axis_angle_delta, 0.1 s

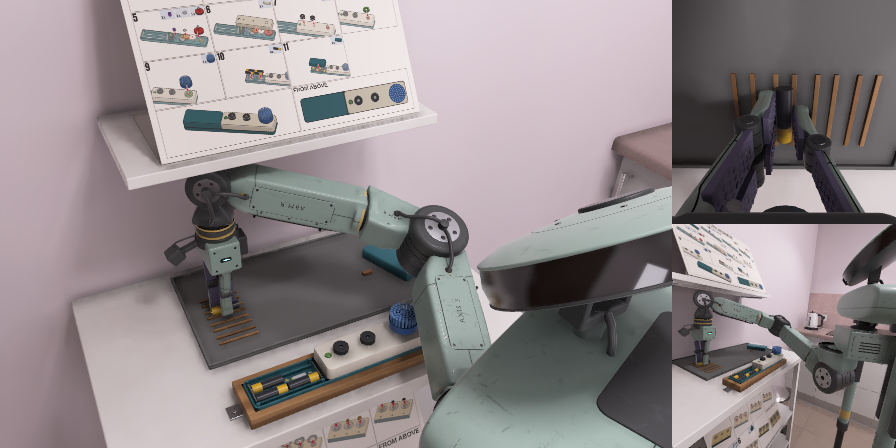R 746 -12 889, 0 0 -100, -94 35 0, 13. Base. Camera 38 475 1611, 56 -62 -55, -73 -68 1

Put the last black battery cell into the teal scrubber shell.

position: -0.1 -0.1 0.2; rotation: 0.63 -0.78 0.00 3.5; gripper: 0.9
base: 0.0 0.0 0.0
